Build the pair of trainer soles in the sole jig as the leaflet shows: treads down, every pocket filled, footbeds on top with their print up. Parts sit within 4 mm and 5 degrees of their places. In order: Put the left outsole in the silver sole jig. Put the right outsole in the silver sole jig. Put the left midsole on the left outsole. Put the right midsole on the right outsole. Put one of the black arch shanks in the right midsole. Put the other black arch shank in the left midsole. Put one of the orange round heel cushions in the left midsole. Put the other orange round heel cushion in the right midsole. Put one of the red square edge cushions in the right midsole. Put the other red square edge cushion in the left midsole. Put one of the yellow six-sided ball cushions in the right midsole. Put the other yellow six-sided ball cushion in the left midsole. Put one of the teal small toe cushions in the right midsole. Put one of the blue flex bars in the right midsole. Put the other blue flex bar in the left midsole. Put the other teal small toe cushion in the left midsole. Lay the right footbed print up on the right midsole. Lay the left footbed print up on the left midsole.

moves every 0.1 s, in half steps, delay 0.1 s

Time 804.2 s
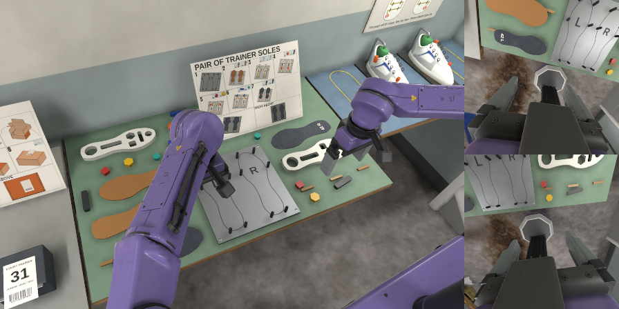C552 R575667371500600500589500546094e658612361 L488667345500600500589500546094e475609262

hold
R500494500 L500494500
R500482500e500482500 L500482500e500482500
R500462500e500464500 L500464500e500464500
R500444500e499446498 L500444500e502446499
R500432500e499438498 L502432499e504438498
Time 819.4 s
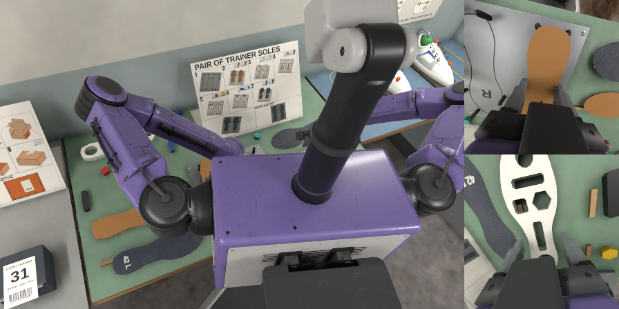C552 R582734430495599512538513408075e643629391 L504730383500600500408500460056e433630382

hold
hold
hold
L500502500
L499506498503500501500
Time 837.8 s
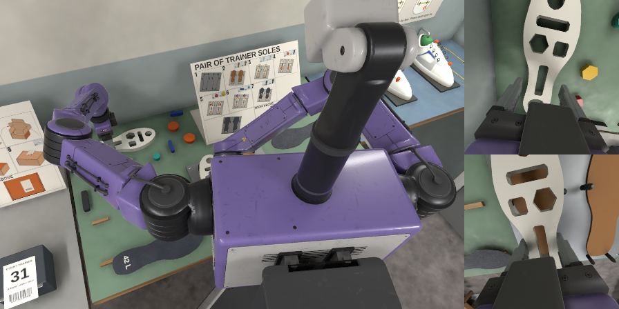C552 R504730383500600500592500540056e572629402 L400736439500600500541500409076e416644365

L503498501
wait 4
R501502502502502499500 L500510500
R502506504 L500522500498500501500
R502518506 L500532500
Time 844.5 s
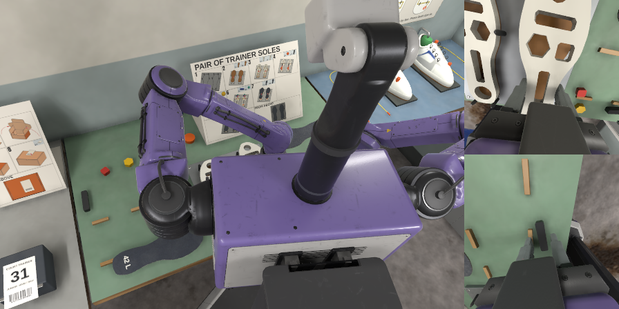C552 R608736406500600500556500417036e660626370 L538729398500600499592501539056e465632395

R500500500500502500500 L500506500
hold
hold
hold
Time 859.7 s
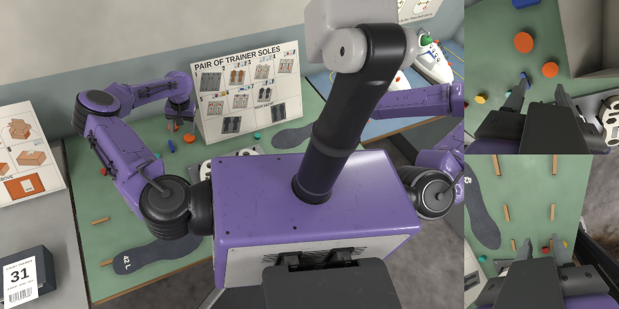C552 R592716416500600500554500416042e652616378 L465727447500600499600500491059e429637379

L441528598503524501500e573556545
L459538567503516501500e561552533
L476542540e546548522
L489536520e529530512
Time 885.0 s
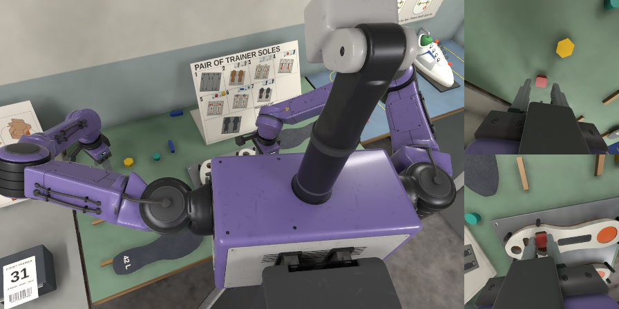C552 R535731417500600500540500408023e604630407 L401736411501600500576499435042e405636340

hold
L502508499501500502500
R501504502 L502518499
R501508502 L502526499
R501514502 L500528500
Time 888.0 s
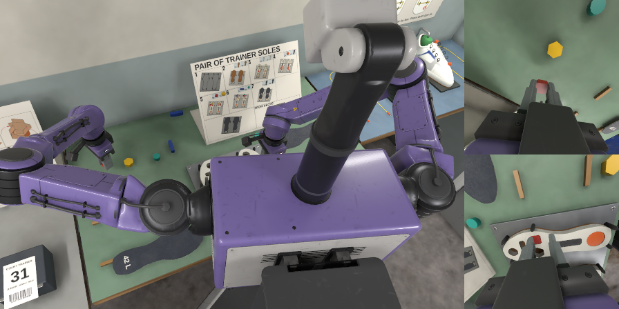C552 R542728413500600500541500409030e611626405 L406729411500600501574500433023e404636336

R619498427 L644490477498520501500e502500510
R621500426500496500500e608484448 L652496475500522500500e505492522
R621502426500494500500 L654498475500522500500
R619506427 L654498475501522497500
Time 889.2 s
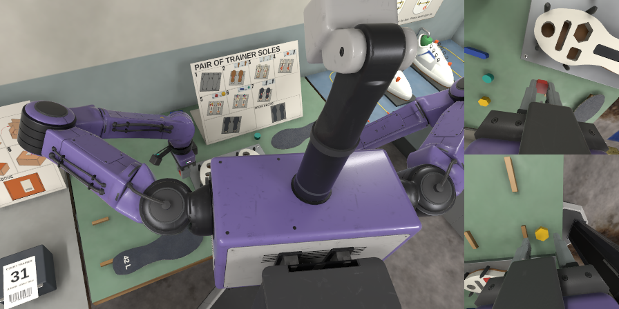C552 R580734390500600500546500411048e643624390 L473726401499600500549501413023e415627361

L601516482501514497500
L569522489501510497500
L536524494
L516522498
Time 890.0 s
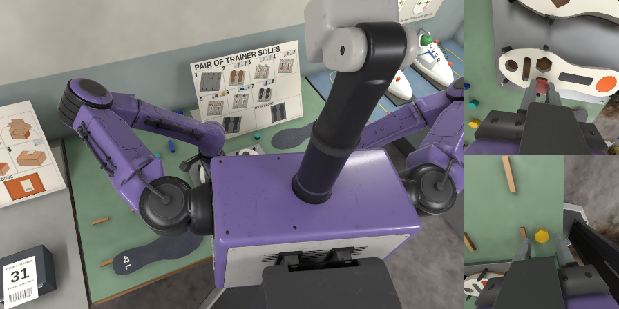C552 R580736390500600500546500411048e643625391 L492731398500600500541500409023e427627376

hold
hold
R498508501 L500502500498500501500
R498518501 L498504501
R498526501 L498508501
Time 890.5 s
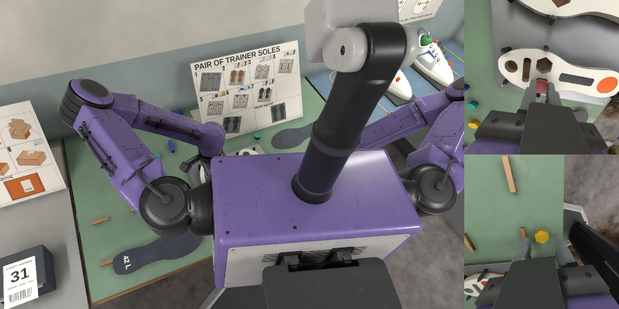C552 R580736390500600500546500411048e643625391 L492732398500600500541500409023e427628377

R498530501 L500512500e501514502
R501524502 L499514498
R500518500 L499514498
R500510500 L500512500
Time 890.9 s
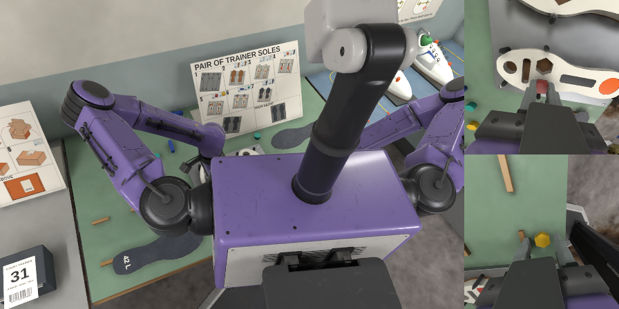C552 R580740391500600500546500411048e641628392 L492733398499600499541500409023e428629377

hold
L500506500
hold
hold
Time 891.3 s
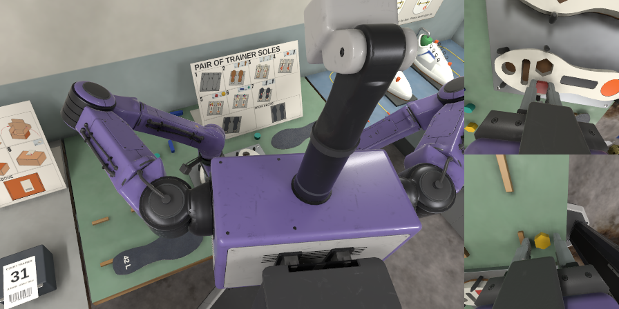C552 R580741391500600500546500411048e641629393 L492735398499600499541500409023e428630377

R500500500502500499460 L500500500500500500510
R500500500502500499460 L500500500500500500507
R500500500500500500471
hold
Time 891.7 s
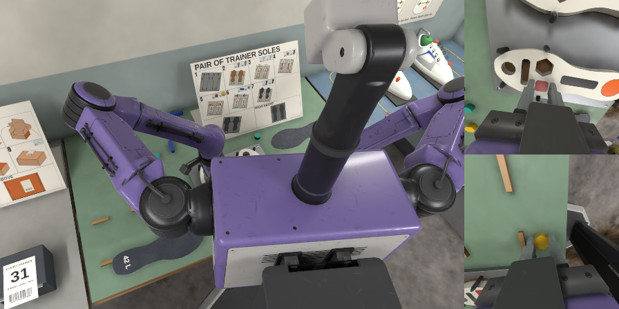C552 R580741391500600501546501411028e641629393 L492735398499600500541500409030e428630377

hold
hold
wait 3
R500486500 L500488500
R500470500 L498476501
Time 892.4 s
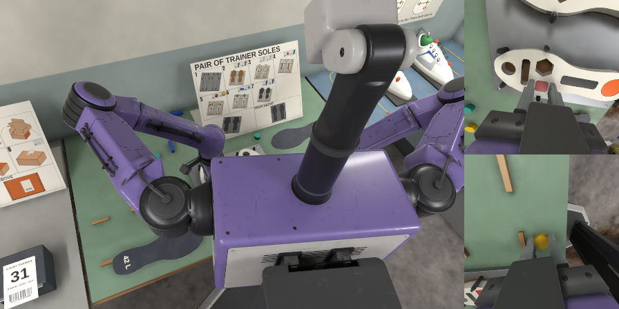C552 R580741391500600500546500411028e641629393 L492735398499600500541500409030e428630377

R493444503 L486462504500498500500
R482424508 L469456509500494500500
R456424518500502500500 L439462519500488500500
R428434530 L410472529500484500518e440494434
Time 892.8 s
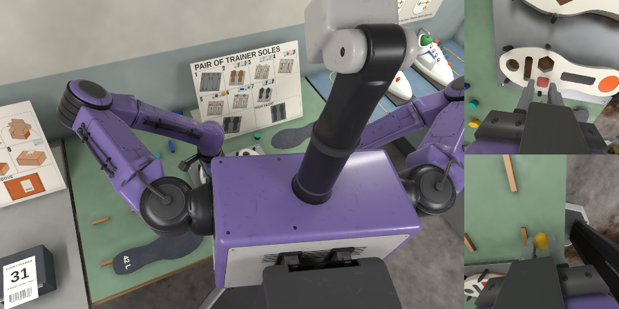C552 R579735391500600500546500411028e642624391 L490730399499600500541500409030e426627375

R398458542499504498500 L384486538500478500500e433506422
R376476552499504498500 L371494543500476500500e432512416
R362490558500506500500 L361500545500474500500e443516420
R353496559 L361500545500474500500e451516425
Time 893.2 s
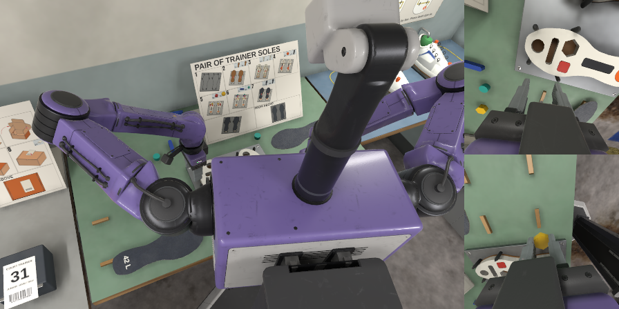C552 R567727397501600500545500411028e633620396 L475727404500600500550500413048e417627364

R352498560501506502500 L361498545500474500500e462518436
R353500559501506502500 L361500545501474502500e470516443
R359504557 L361500545501474502500e476516452
R371508554500504504500 L361500545500474500500e482514462
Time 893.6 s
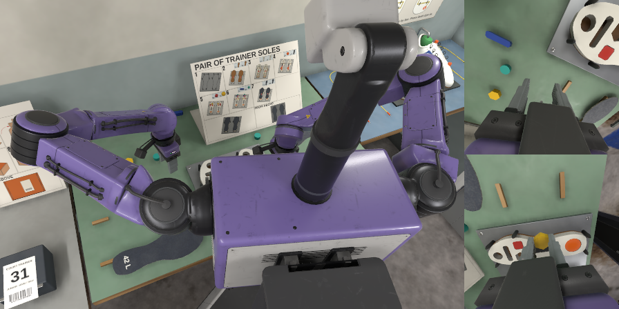C552 R545726405502600500542499409028e613624405 L454727410500600500561500421048e410629353

R400514542502504504500 L361502545500474500500e487514473
R432522529 L364504544500474500500
R464524517501502502500 L380516539501476502500
R484524509 L401528533501480502500
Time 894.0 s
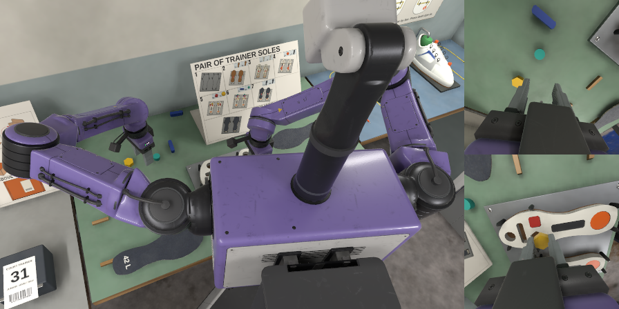C552 R528728412501600500540500408028e599629407 L433727417501600500571499430048e408632348

R495518504 L433536521
R501512502 L460538512501492502500
L481532506
L493526503
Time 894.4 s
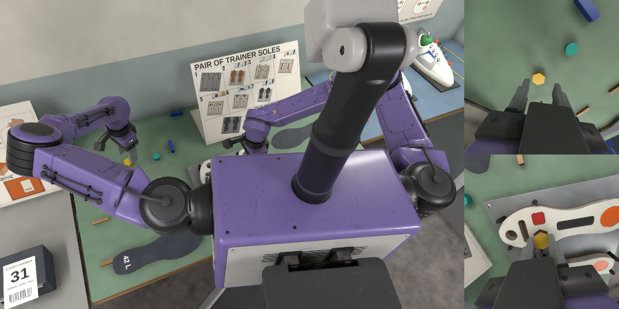C552 R526731413500600500540500408028e597631407 L420732421500600499577499436048e408633351

L498518501
L500512500
hold
hold
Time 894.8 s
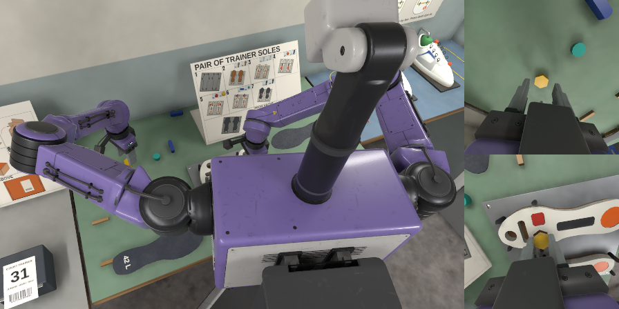C552 R526731413500600500540500408028e597632407 L419735421500600500578500437048e409634352

R500500500
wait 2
R501502502 L503508501
R501504502 L503516501
R501508502 L503524501
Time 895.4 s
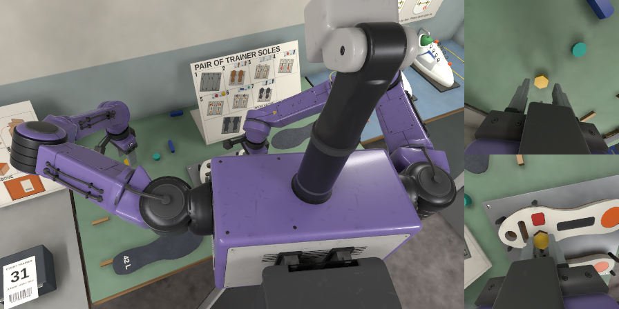C552 R526731413500600500540500408028e597632407 L419736421500600500578500437048e409634352

R501512502 L500528500
R501514502 L500524500
R501514502 L500518500
R500512500 L500510500
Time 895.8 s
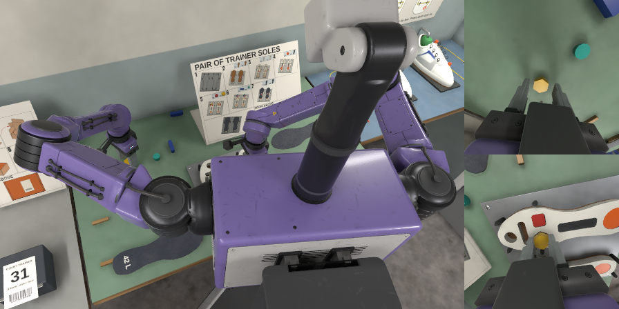C552 R526733413500600500540500408028e596633408 L420740421500600500578500437048e410635354

R500510500
hold
hold
hold
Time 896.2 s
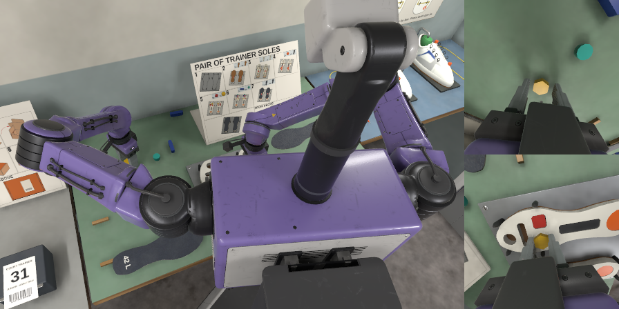C552 R526735414500600500540500408028e596634408 L420741421500600500578500437048e410636355

R502500499500500500510 L500500500502500499460
R502500499500500500507 L500500500502500499460
L502500499500500500464
R500500500
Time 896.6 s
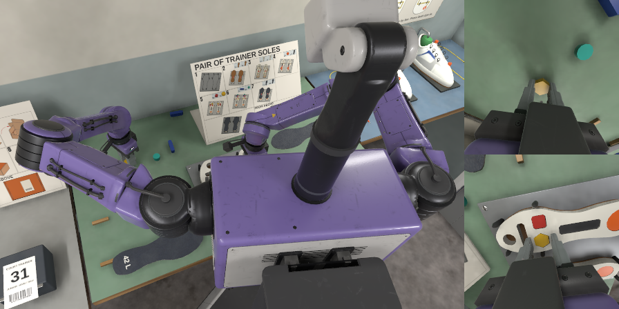C552 R526735414500600500540500408035e596634408 L420741421500600500578500437028e410636355

hold
L500500500
hold
hold
R499488498 L500488500
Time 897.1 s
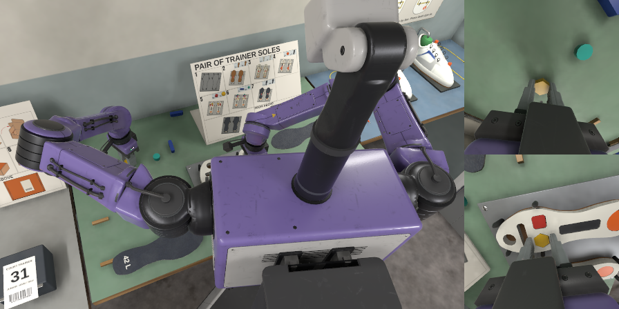C552 R526735414500600500540500408035e596634408 L420741421500600500578500437028e410636355

R501476502 L502474499
R504462514 L506448498500502500500e488486470
R508454534500496500500 L514428496e485484465
R514460566500492500500 L534422492499506498500
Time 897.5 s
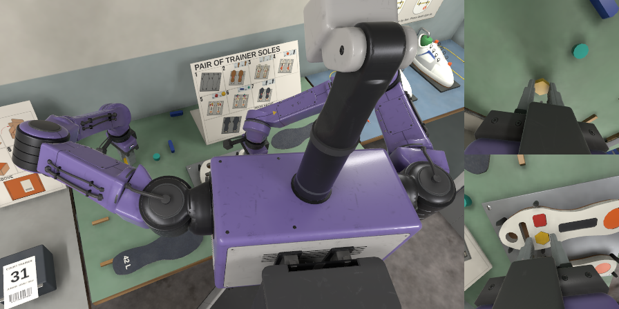C552 R526732414500600500540500408035e597632407 L420737421500600500578500437028e409635353

R521472597500488500500 L557430487499510498500
R529486622500486500500 L587452479499516498500
R531494637500484500500 L610474473500520500500
R533498642501484502500 L628488468500522500500
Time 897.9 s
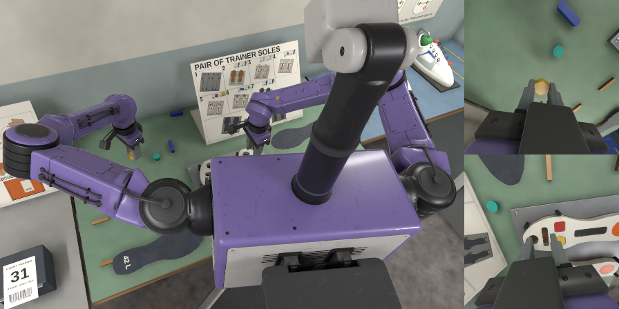C552 R528727426500600500544500410035e599631407 L427727420500600500575500434028e408632349

R533504640501484502500 L638496466500522500500e515486531
R529516627503486501500 L641498465500524500500e523486545
R524530605502488499500 L643500464499524498500e529486553
R517536573502490499500 L643500464499524498500e537484563
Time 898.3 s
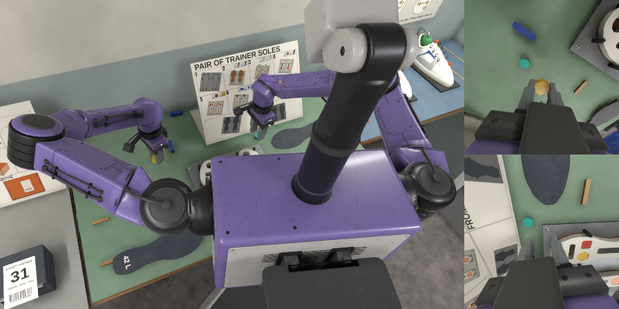C552 R533728447500600499552500414035e597635408 L446726415500600501567501426028e409629352

R511538543 L643500464499524498500e544484568
R507534521 L643500464499524498500e553484575
R503528507 L643498464499524498500e561486579
R501520502 L645498463499524498500e571488583
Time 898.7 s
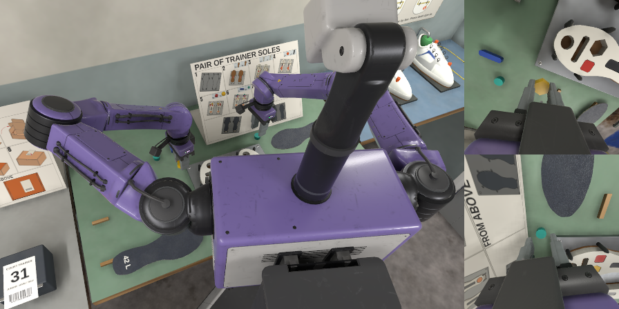C552 R535734456500600500555500417035e593641408 L471726410500600500556500417028e415627362

R501514502 L641500463500524500500e574490579
L631504467500522500500e580496577
R500504500 L615510469499520498500
L586516477499514498500
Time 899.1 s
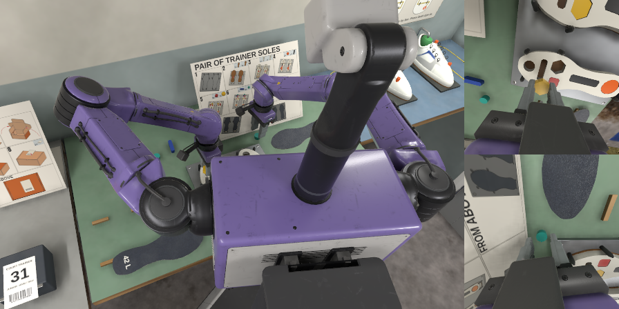C552 R535736457500600500555500417035e592643407 L489726406500600500546500411028e426625375

L557520485499510498500
L529522492
L514522496
L504518500
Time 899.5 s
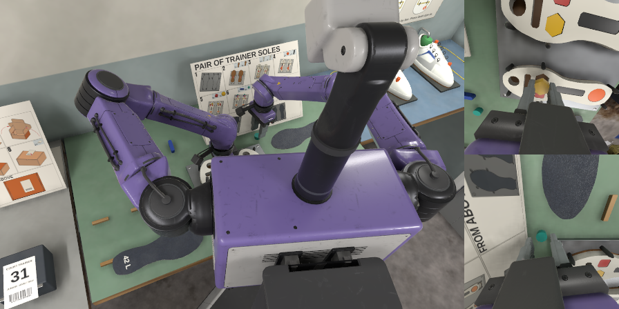C552 R535736456500600500555500417035e592643407 L501729403500600500540500408028e435626382

L502512499
hold
hold
hold
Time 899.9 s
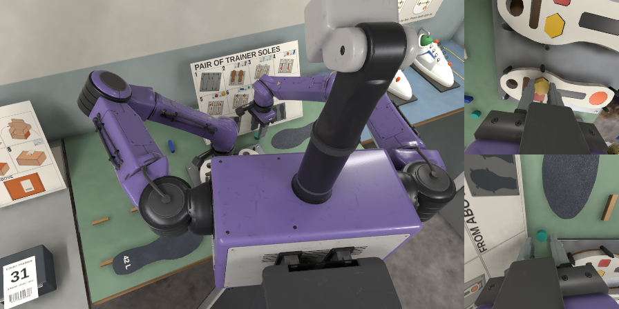C552 R535736456500600500555500417035e592643407 L501731403500600500540500408028e436627383

R500508500500502500500 L499502498
R499516503 L497504499501500502500
R499524503 L497510499
R499528503500502500500 L500514500
R500524500 L500516500
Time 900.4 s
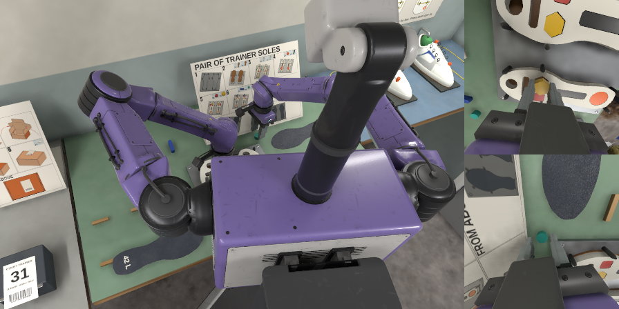C552 R535737457500600500555500416035e591645407 L501732403500600500540500408028e436627383

R500520500 L500514500
L500512500
L500508500
L500506500
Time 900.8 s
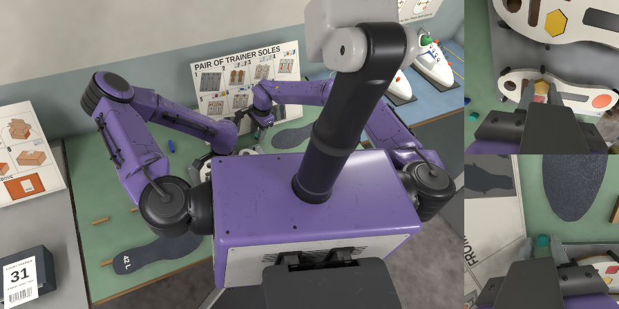C552 R535741457500600500554500416035e590647407 L501734403500600500540500408028e437629384

hold
hold
R500500500500500500465 L500500500500500500510
L500500500500500500507
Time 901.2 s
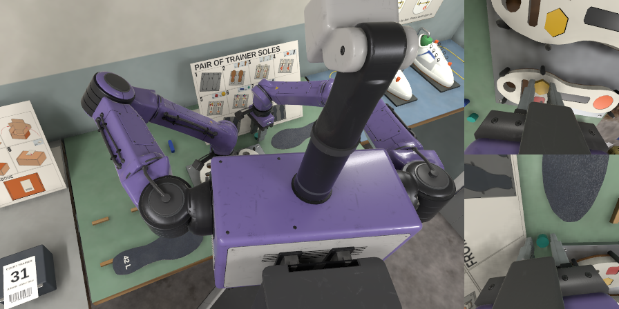C552 R535741457500600500554500416035e590647407 L501735403500600500540500408028e437629384

hold
hold
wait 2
L500486500e491498495
L500472500500498500500
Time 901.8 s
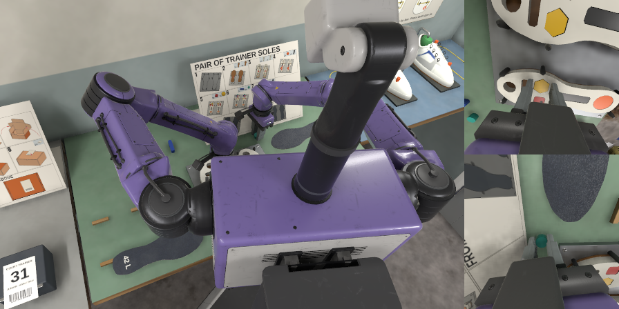C552 R535741457500600500554500416023e590647407 L501735403500600500540500408035e437629384

L492458506500492500500
R499498498 L481454517500482500500
R500488500 L463462531500466500500
R499474498 L449476543500450500496
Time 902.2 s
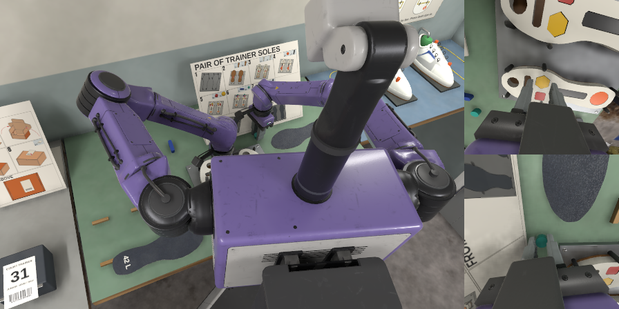C552 R535741457500600500554500416023e590647407 L500731403500600500542500409035e435627382

R498448494 L436488555500438500500e467492473
R494428485500498500500 L430494560500432500500e470500476
R485422465500496500500 L427496563500430500500e470502476
R475432439498494501500 L424498562500428500500e476500480
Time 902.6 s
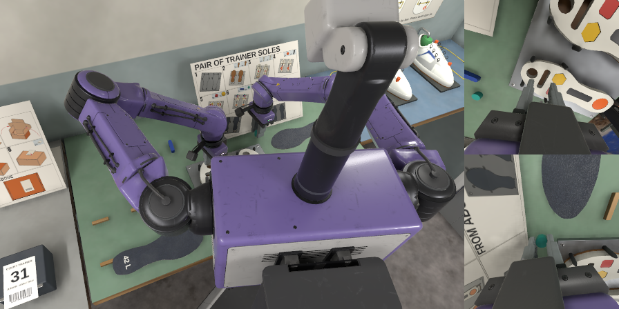C552 R534735456500600500554501416023e592643407 L491727411500600500566500425031e430624378

R461454412497492499500 L424500562500428500500e480500482
R453474392497488499500 L423500565500426500500e483502485
R450492384497488499500 L423500565501428502500
R452506390498488501500 L423500565501426502500
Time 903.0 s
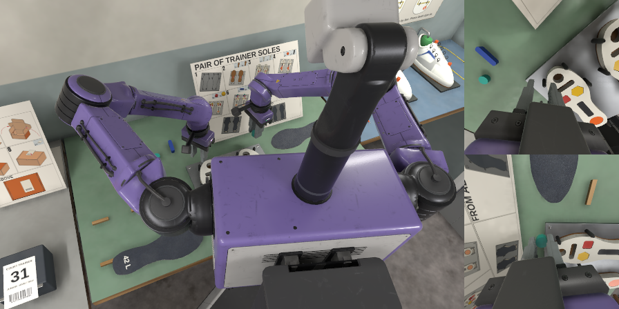C552 R530727446500600500557500418023e595635408 L480727420500600500589500455031e427625375

R462514414 L423500565501428502500
R475520441500494500500 L425498564502428499500
R486522467 L425500564502428499500e498508501
R494522485 L427502563502430499500e499514503
